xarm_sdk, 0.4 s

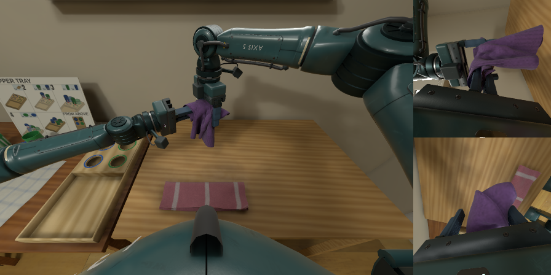R 506 -7 330, 0 0 -100, -88 -48 0, 84. L 490 35 361, 48 -88 0, 28 16 -95, 6. Base. Head 0 43. Camera 112 0 596, 73 0 -68, 0 -100 0
right.set_servo_cartesian([506.1, -6.7, 330.4, -179.9, 0.0, -61.4])
right.set_gripper_position(646)
left.set_servo_cartesian([490.0, 35.2, 360.7, -90.2, 18.7, -151.2])
left.set_gripper_position(44)
base.move(0.0, 0.0, 0.0)
head.move(-0.1, 43.0)

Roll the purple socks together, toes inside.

right.set_servo_cartesian([505.8, -5.9, 330.4, -179.9, 0.1, -61.4])
right.set_gripper_position(276)
left.set_servo_cartesian([489.9, 34.9, 361.0, -90.2, 18.8, -151.2])
left.set_gripper_position(56)
base.move(0.1, 0.0, 0.0)
head.move(0.0, 43.0)
